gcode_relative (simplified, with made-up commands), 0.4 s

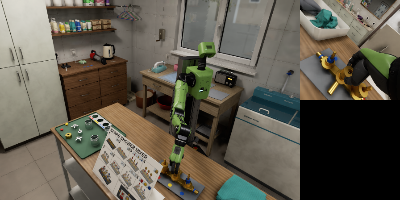R 680 -484 920, 0 0 -100, 71 -70 0, 35, tips 15 21 124, 23 71 125, 6 72 125, -10 43 56. Base. Camera 1372 -903 1775, -83 29 -47, 31 95 3

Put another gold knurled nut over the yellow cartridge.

G91 G1 X-0.3 Y0.5 Z-9.4 A0.0 B0.0 C0.0 S20.7
